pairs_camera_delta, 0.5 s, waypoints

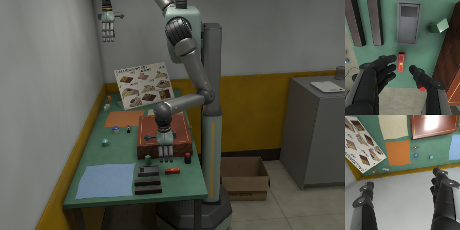R -368 -465 1725, 4 90 42, -1 43 -90, 126, tips 0 -75 145, 23 74 147, 0 74 147, -23 74 147. L -29 200 1380, 5 90 42, -4 -42 91, 28, tips 0 24 145, 23 -22 147, 0 -22 147, -23 -22 147. Base. Camera 858, -4 -90 -42

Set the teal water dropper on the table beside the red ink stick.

R: position x=+0 y=+0 z=+1 | L: position x=-54 y=-16 z=+0 rotation rx=+0.2 ry=+3.4 rz=+2.5 grip=+10 thumb thumb_x=+0 thumb_y=+6 thumb_z=+0 index index_x=+0 index_y=-7 index_z=+0 middle middle_x=+0 middle_y=-7 middle_z=+0 ring ring_x=+0 ring_y=-6 ring_z=+0 | base forward=+0 left=+0 turn_left=+0.0
